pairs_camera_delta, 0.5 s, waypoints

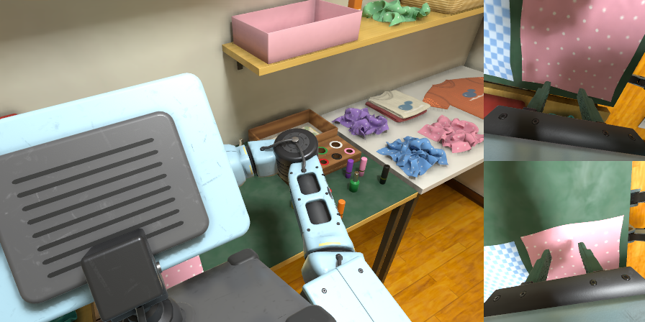R -167 217 850, 5 76 65, 44 57 -69, 53. L -333 275 794, 5 75 66, 44 57 -69, 52. Base. Camera 762, -7 -78 -63

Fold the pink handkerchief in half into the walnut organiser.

R: position x=+9 y=+52 z=+30 rotation rx=-1.9 ry=+0.4 rz=-0.8 | L: position x=+9 y=+52 z=+30 rotation rx=-2.1 ry=+0.6 rz=-0.7 | base forward=+0 left=+0 turn_left=+0.0
